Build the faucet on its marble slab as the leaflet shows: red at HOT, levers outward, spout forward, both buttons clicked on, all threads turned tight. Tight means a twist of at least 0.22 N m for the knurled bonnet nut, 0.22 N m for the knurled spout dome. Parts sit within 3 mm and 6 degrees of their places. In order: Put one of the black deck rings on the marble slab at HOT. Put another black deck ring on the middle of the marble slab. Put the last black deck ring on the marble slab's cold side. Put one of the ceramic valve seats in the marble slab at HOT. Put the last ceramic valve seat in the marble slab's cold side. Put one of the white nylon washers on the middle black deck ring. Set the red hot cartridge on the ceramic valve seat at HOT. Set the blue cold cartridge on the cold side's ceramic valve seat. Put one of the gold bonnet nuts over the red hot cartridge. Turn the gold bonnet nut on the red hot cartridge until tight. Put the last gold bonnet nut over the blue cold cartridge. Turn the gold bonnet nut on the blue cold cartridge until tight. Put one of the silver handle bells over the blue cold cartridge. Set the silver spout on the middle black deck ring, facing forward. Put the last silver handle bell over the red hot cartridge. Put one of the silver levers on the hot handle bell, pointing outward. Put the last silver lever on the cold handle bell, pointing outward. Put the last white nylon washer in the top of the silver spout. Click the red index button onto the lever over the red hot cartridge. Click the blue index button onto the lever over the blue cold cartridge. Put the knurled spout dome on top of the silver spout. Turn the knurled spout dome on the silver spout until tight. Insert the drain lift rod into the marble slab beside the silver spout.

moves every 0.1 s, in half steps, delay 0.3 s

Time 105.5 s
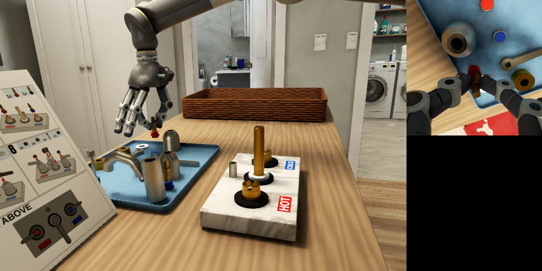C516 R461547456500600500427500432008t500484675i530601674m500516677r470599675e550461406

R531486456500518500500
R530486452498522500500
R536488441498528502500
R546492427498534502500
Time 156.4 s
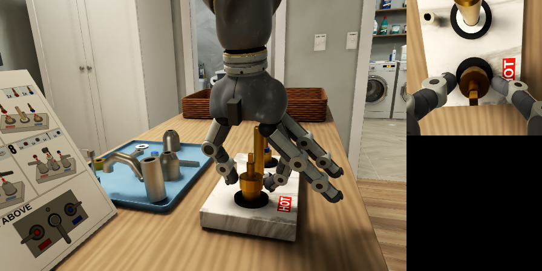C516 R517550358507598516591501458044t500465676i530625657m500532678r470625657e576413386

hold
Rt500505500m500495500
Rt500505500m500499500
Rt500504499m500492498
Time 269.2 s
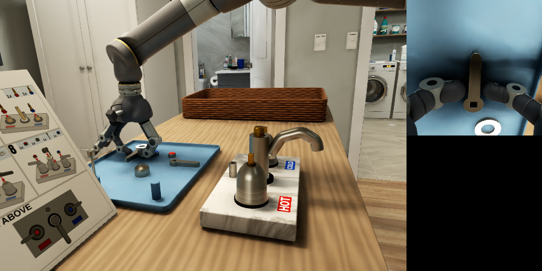C516 R449567440495600502407495536019t500478658i530619662m500520660r470624657e540465394

Rt500500501m500500501
Rt500500499i500505496m500497498r500499501
Rt500502498i500502499m500494496r500494505
Rt500504497i500497503m500491494r500493506
Ri500492506m500492496r500492506
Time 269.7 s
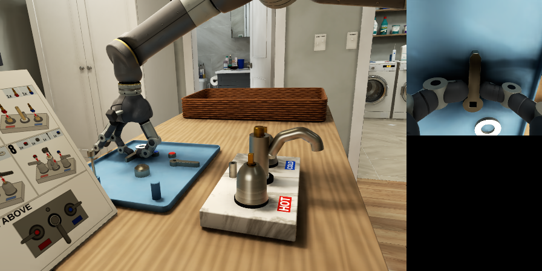C516 R449567440495600502407495536012t500481658i530619662m500516661r470624657e540465394

Rt500505498i500492506m500492497r500492506
Ri500493505r500492506
R510498496r500492505
R510494496t500506498i500499500m500491496r500492505
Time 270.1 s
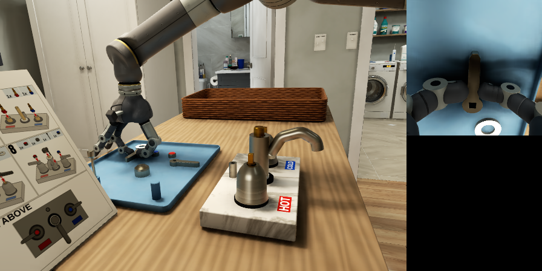C516 R449568440495600502407495536009t500481657i530614666m500514659r470616663e540465394

R508490497r500492505
R508484497r500492505
R508478497r500492504
R508472497r500493503
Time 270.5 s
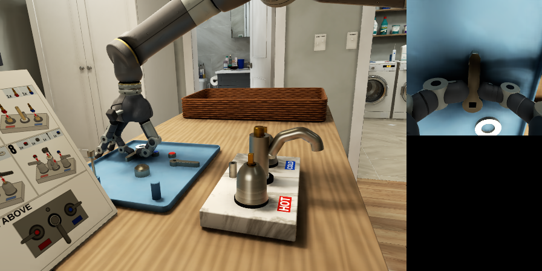C516 R449566440495600502407495536009t500482657i530603673m500514660r470606671e540464394

R507468495r500494503
R509474494
R510486496
hold
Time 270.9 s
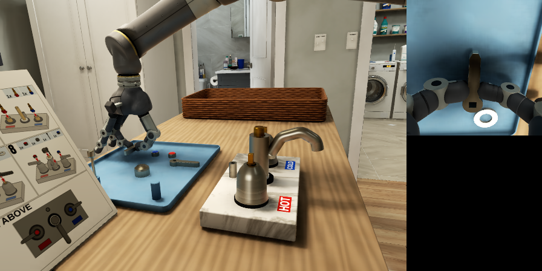C516 R449561440495600502407495535009t500482657i530602674m500514660r470597675e540462394

hold
hold
R521490478
R535480459e510474500
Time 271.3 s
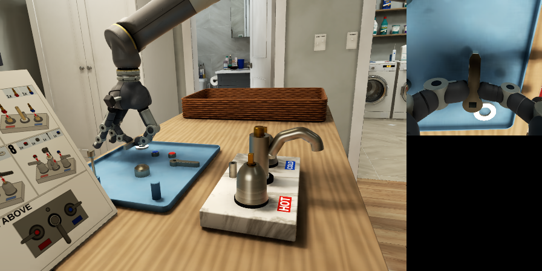C516 R449559440495600502407495536009t500482657i530602674m500514660r470595677e541460394

R545472445
R552474438
R556474425498500500500
R564470416
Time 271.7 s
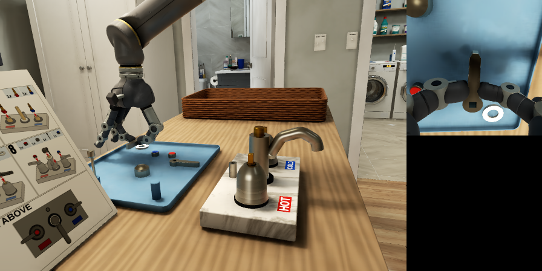C516 R453556434495600502407494536009t500482657i530602674m500514660r470595677e544452393

R572466412
R575466406
R576466401
R576466401
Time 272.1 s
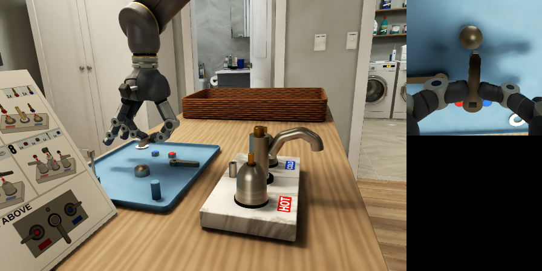C516 R466550417494600502407494536009t500482657i530602674m500514660r470595677e554432388

R576466403
R576466401498500498500
R576468401
R578472399
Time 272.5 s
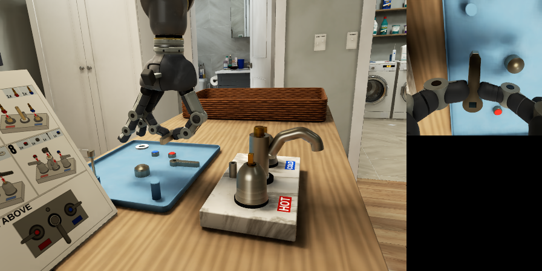C516 R483542396494600502407493536009t500482657i530602674m500514660r470595677e566414377

R574480402
R571488408
R563496418
R553500430
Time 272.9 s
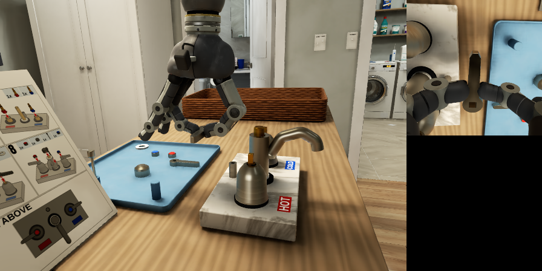C516 R500535374494600502407493536009t500482657i530602674m500514660r470595677e580401363

R541506446
R530512462
R518510476
R508504490498500500500
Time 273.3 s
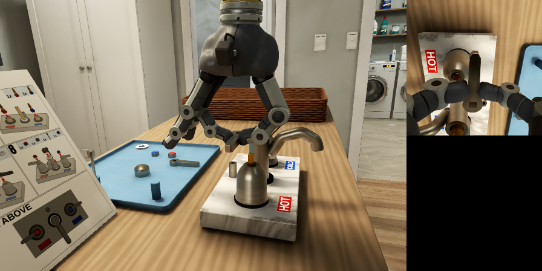C516 R512535357494600502407494536009t500482657i530602674m500514660r470595677e590396353

hold
hold
R502502500
R502506500
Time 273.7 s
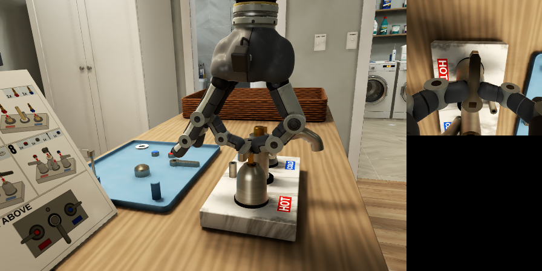C516 R515536353494600501407494536009t500482657i530602674m500514660r470595677e592395351

R504510499498500498500
R504512497
R502510498
hold
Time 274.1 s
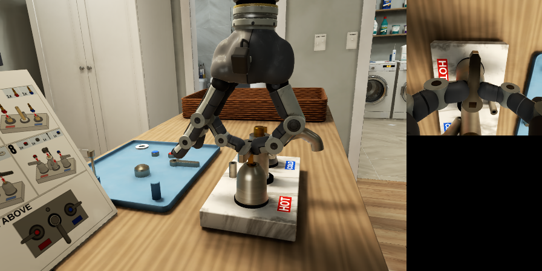C516 R515537353494600501407494536009t500482657i530602674m500514660r470595677e592395351

R504502499
R504504499500500502500
hold
R502502498
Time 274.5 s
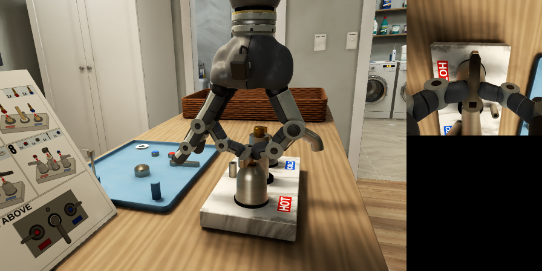C516 R515539353495600500407495536009t500482657i530602674m500514660r470595677e590396352

R502502498
R502504500
hold
R504504497
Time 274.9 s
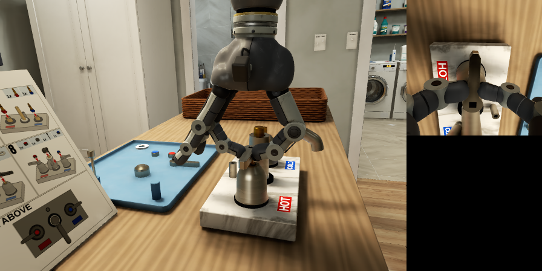C516 R515539353494600500407495536009t500482657i530602674m500514660r470595677e590396352

R504504497
hold
hold
hold
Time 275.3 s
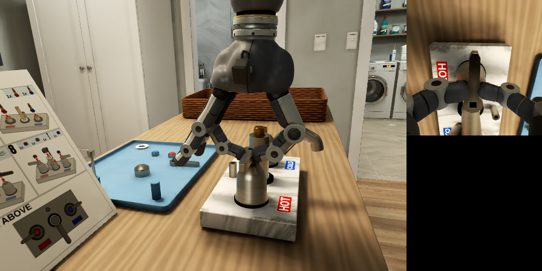C516 R515540353494600500407495536009t500482657i530602674m500514660r470595677e589396353

hold
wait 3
R504506497
R504512497500500498500
R502512500e460516529
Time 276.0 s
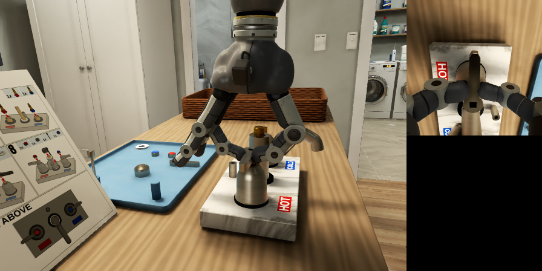C516 R515540353494600500407495536009t500482657i530602674m500514660r470595677e589396353

R502510500e466514526
R504506499498502500500
hold
hold
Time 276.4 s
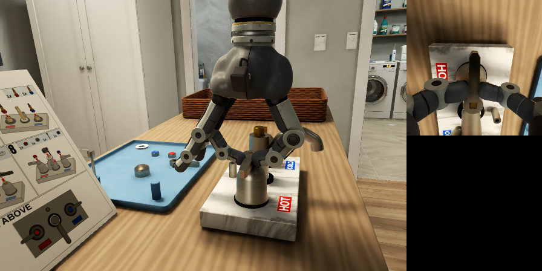C516 R515542353496600500407496536009t500482657i530602674m500514660r470595677e587397354

Rt500504498i500505497m500493497
Rt500501499i500502499m500497499
Rt500499500i500501500m500501500
Rt500498500i500499500m500502500
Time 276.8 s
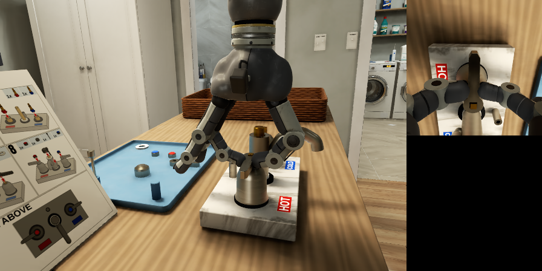C516 R516543353496600499407496537009t500482657i530602674m500514660r470595677e586397355

Rt500497500m500503500
Rt500496500i500498502m500503499
Rt500498500i500501500m500503499r500505497
Ri500505497m500502500r500510495
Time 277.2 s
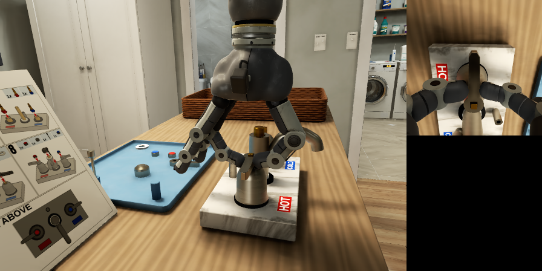C516 R516543353496600499407496537013t500481657i530601674m500517660r470595677e586397355

Ri500514491r500517491
R502490498i500517488r500516490
R502478498r500515489
R502468500i500507494r500512490
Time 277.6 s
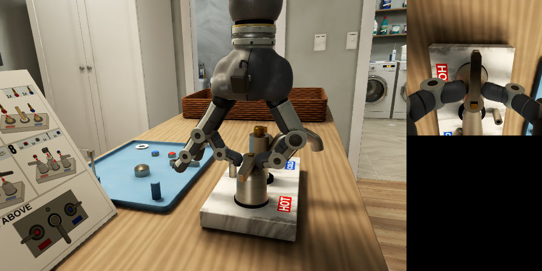C516 R516543353496600499407496537018t500478657i530604673m500519660r470602673e586397355

R502464500i500505496r500510492
R504476499i500505496
hold
R502500498i500505495r500501499
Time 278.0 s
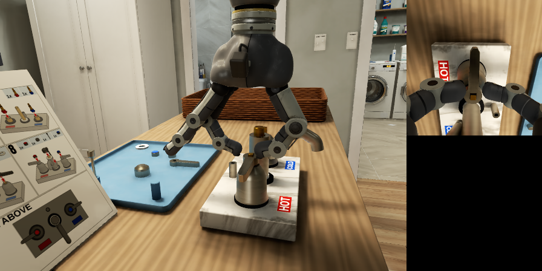C516 R515537353495600499407496537018t500478657i530616665m500520660r470620660e590396353

Ri500504496
Ri500504496
Ri500503497
R496498513502508500500t500499500m500501500
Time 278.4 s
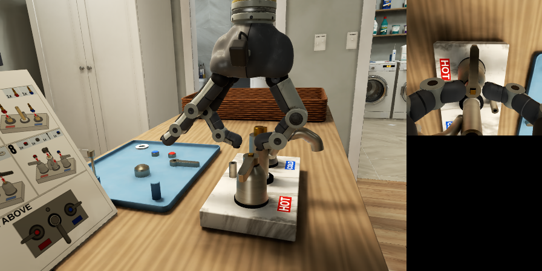C516 R515535353496600499407496537018t500478657i530621661m500520660r470624657e592395352

R484492537502524500500
R472492562500542502500i500503497
R464498582500556502500i500503497m500501500
R454508595500564500500i500503497
R449522604502570500500i500503497
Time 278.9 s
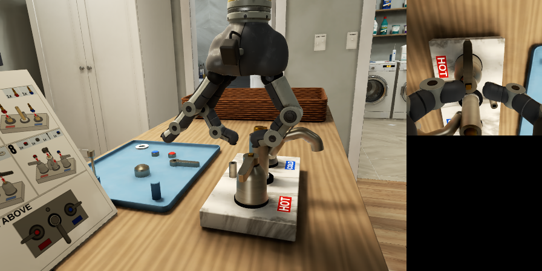C516 R513534359496600501413496549020t500477657i530618662m500520660r470624657e591396354

R450538608502572500500i500504496
R452552606502572500500
R451560604502570502500i500506495
R453564600504566501500
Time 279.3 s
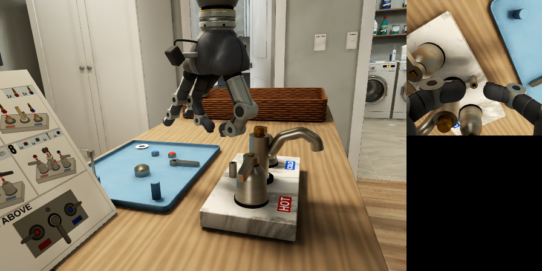C516 R503536378497600503442496581020t500477657i530616664m500521660r470624657e582400360

R457562591504562501500
R461556580502554502500i500505496
R469546566502544502500i500505496
R478536549502534502500i500505496
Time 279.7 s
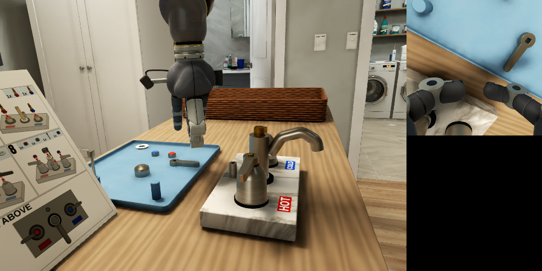C516 R492548402500600504493496600021t500477657i530617664m500521660r470624657e565412370

R486524527502520502500i500504496
R496510511502508502500i500503497
hold
hold
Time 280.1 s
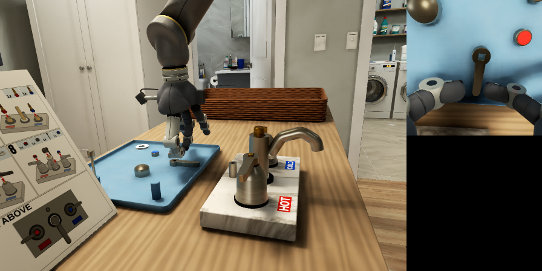C516 R485559417503600504529495596021t500477657i530622660m500521660r470624657e553424376

hold
R502512498
R504524497500500502500
R504528499e479538522
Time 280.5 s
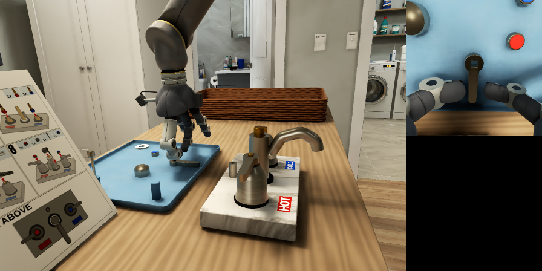C516 R484560419502600505532494595021t500477657i530625657m500521660r470624657e552426376

R504526499
R504520499
R504516497
R502508500
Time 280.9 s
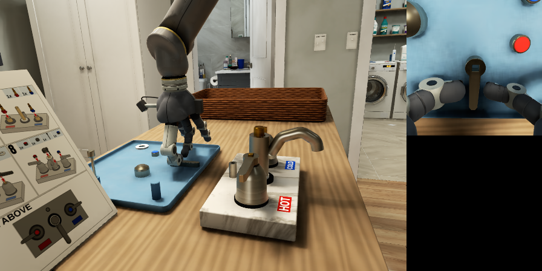C516 R484564419502600505532495595021t500477657i530625657m500521660r470624657e551428378

hold
R504502499t500499501
hold
Rt500503501m500496500
